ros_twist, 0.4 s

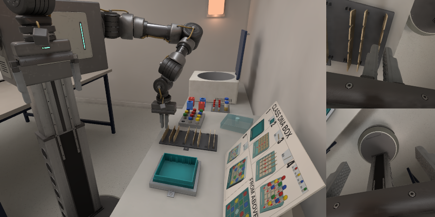R 381 -160 1243, 0 1 -100, -8 -100 -1, 110. L 339 308 933, 0 0 -100, -91 -41 0, 10. Base. Camera 895 -341 1391, -60 70 -39, 76 64 -3

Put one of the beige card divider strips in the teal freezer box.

right_twist: {linear: {x: 0.000, y: -0.003, z: -0.003}, angular: {x: 0.00, y: 0.00, z: 0.00}}
right_gripper: {position: 0.110}
left_twist: {linear: {x: 0.001, y: 0.000, z: 0.000}, angular: {x: 0.00, y: 0.00, z: 0.00}}
left_gripper: {position: 0.010}
cmd_vel: {linear: {x: 0.000, y: 0.000}, angular: {z: 0.000}}
